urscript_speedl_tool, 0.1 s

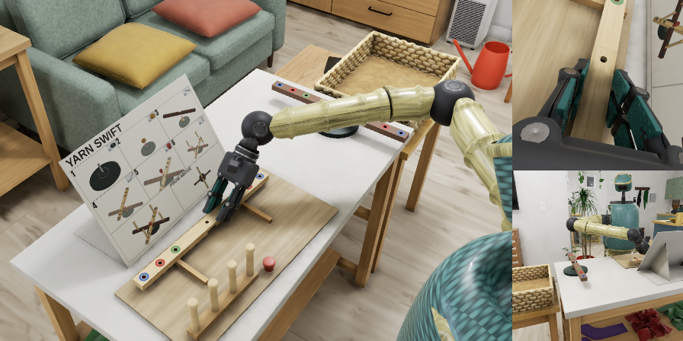R -90 1007 922, -43 72 -55, -78 0 63, 31. Base. Camera 1051, 0 68 73, 100 -1 0

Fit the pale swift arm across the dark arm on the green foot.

speedl(in_tool([0.040, -0.004, -0.039, 0.00, 0.00, 0.00]), a=5)
rq_move(210)
set_base([0.000, 0.000, 0.00])
